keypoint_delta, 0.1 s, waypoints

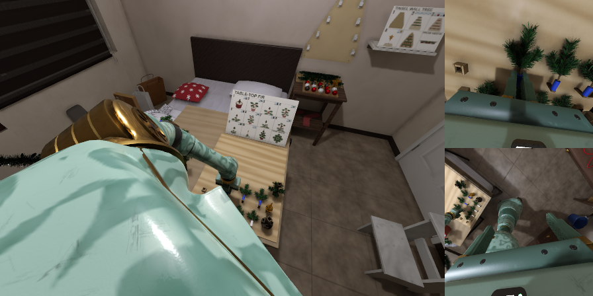R 398 170 -96, 0 100 0, 56 0 -83, 110. L 28 771 388, 2 100 -1, 94 -2 -33, 10. Base. Head 56 49. Camera 819, 0 75 66, 100 0 0

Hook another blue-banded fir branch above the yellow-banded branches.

R499500499501499501501499501 L496482503490500502509499496
